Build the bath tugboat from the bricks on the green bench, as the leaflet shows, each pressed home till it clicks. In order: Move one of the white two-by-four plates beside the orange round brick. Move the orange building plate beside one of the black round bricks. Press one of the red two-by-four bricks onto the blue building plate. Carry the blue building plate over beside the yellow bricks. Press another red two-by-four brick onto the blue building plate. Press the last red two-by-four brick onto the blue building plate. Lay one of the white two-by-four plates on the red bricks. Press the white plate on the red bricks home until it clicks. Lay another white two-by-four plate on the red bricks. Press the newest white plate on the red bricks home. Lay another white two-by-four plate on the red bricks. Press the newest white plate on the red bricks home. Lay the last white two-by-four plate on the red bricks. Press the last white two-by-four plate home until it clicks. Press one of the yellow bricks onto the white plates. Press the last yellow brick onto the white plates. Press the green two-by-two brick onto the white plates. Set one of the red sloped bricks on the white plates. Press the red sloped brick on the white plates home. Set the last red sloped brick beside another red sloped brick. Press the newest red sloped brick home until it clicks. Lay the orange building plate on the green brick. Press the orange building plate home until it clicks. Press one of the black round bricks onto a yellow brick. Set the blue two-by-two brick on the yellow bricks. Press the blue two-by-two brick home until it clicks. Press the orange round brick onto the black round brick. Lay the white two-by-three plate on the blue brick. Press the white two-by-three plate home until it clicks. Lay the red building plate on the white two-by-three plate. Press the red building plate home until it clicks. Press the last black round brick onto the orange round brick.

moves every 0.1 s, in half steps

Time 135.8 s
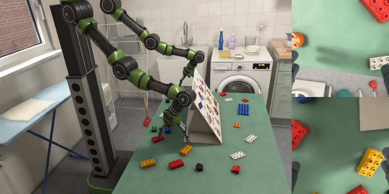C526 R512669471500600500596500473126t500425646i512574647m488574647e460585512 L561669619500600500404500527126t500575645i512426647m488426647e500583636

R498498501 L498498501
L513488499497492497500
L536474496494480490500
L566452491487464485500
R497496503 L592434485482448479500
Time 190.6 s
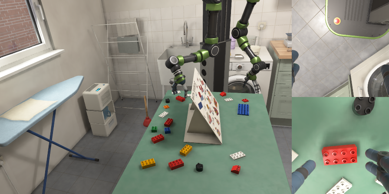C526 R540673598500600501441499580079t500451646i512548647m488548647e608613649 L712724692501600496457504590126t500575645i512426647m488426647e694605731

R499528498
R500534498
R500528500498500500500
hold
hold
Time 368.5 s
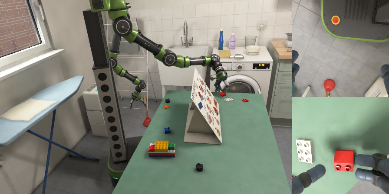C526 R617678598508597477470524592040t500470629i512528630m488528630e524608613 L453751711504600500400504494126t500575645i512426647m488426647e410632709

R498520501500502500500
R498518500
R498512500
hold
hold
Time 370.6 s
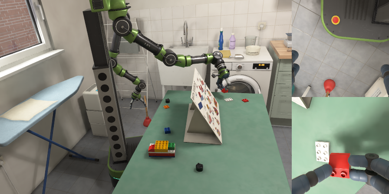C526 R617669589502597476472523593022t500480629i512519630m488519630e525608610 L453751711504600500400504494126t500575645i512426647m488426647e410632709

R485402381500508518500
R476400377500508518500
R469400380502508519500
R460402382504508517500
R456402383505508515500
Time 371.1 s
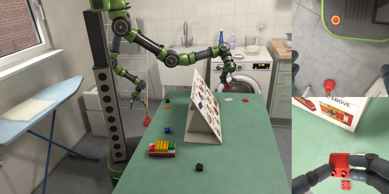C526 R611649563488597478474518595022t500480629i512519630m488519630e527606598 L453751711504600500400504494126t500575645i512426647m488426647e410632709

R447404385505508514500
R440406387505508512500
R432408389505508512500
R425410392508508510500
R418412396508508508500
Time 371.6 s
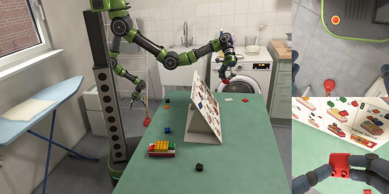C526 R598629539479597484479511597022t500480629i512519630m488519630e526605586 L453751711504600500400504494126t500575645i512426647m488426647e410632709

R411416399509508504500
R404422403508508502500
R395426405506506499500
R388432410504506499500
R383438413505508497500
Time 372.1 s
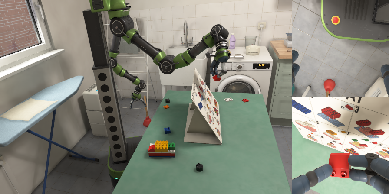C526 R577614519479597490484506598022t500480629i512519630m488519630e521607573 L453751711504600500400504494126t500575645i512426647m488426647e410632709

R376446417503510495500
R369456420502510492500
R364468423498510489500
R361480426496512489500
R361496428493514486500
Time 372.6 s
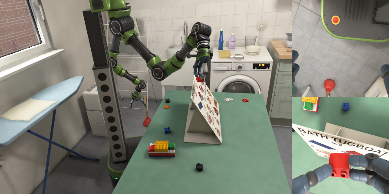C526 R550606502485599492492507599022t500480629i512519630m488519630e509612562 L453751711504600500400504494126t500575645i512426647m488426647e410632709

R360512430491516486500
R362530430487518487500
R367546429486518489500
R374562431484518488500
R380574433484516490500
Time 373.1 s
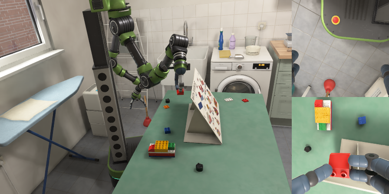C526 R522615486494599485505516599021t500480629i512519630m488519630e490622559 L453751711504600500400504494126t500575645i512426647m488426647e410632709

R390586437485516492500
R395596440487514495500
R402606446489512495500
R406614453490508498500
R411622460490506498500
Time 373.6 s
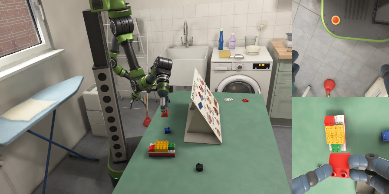C526 R501637473496597477515523596021t500480629i512519630m488519630e473631567 L453751711504600500400504494126t500575645i512426647m488426647e410632709

R413626469492504500500
R417628478
R421630487
R438622493496500499500
R463606499
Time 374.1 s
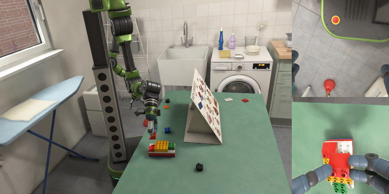C526 R485664469496597475516526595021t500480629i512519630m488519630e463636578 L453751711504600500400504494126t500575645i512426647m488426647e410632709

R485576503
R495542503
R500516502
hold
hold
hold
